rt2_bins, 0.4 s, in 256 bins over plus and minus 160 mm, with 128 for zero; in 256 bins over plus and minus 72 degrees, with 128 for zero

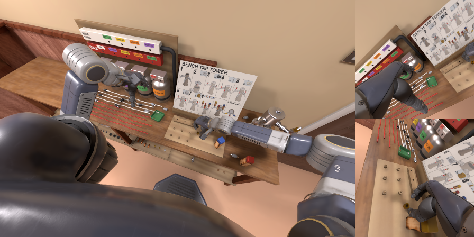R 458 11 844, 0 0 -100, 57 82 0, 27, tips 15 26 125, 23 67 125, 6 68 125, -10 41 66, -21 39 59. L 382 296 1130, 0 0 -100, -100 0 0, 96, tips 15 12 123, 21 -106 124, 4 -106 125, -13 -107 122, -28 -104 102. Base. Camera 99 24 1506, 50 18 -85, 33 -94 0

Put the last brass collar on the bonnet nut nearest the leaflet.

0 128 127 127 128 128 128 182 128 128 128 128 128 128 128 128 128 128 128 128 128 128 128 128 128 128 128 128 128 0 128 128 128 128 128 128 128 128 128 128 128 128 128 128 128 128 128 128
